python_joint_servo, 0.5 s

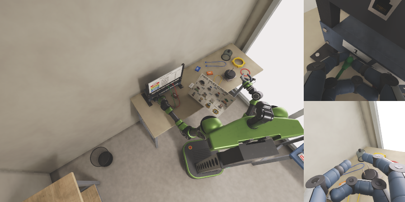R joints 25 0 140 57 -63 74, 570 -342 1237, 95 -27 -15, -30 -92 -25, 0, tips 0 -14 147, 12 22 147, -12 -22 98. L joints 30 10 91 -141 45 -96, 641 514 920, 54 52 -66, 78 -61 16, 0, tips 0 3 142, 12 -18 150, -12 22 97. Torso joints 648. Base. Camera -201 611 2552, 45 -3 -89, -15 -99 -5
right.servo_j([0.445, 0.000, 2.447, 0.992, -1.096, 1.294])
right.gripper.move(0.000)
right.move_thumb(0.000, -0.014, 0.147)
right.move_index(0.012, 0.022, 0.147)
right.move_middle(-0.012, -0.022, 0.098)
left.servo_j([0.522, 0.176, 1.583, -2.452, 0.788, -1.680])
left.gripper.move(0.000)
left.move_thumb(0.000, 0.003, 0.142)
left.move_index(0.012, -0.018, 0.150)
left.move_middle(-0.012, 0.022, 0.097)
torso.move(0.648)
base.move(0.000, 0.000, 0.000)

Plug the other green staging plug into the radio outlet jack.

right.servo_j([0.444, 0.001, 2.446, 0.990, -1.096, 1.295])
right.move_middle(-0.012, -0.022, 0.097)
left.servo_j([0.525, 0.171, 1.597, -2.442, 0.802, -1.688])
left.move_thumb(0.000, 0.001, 0.143)
left.move_index(0.012, 0.004, 0.142)
